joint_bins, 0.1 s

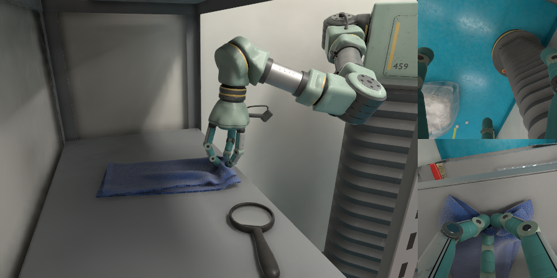R joints 66 -16 64 96 65 133 54, 503 -402 987, 5 -7 -100, 99 12 4, 4, tips 0 -4 147, 8 8 147, -12 8 146. L joints 111 36 -96 116 -106 108 -45, 418 142 1151, 0 0 -100, 0 -100 0, 142, tips 0 82 147, 71 -41 147, -71 -41 147. Torso joints 450. Camera 1093 -154 1275, -84 -42 -34, -44 90 0

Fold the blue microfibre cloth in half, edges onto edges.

129 128 128 128 127 128 127 0 128 128 128 128 128 128 128 128 128 128 128 128 128 128 128 128 255 128 128 128 128 128 128 128 128 128 128
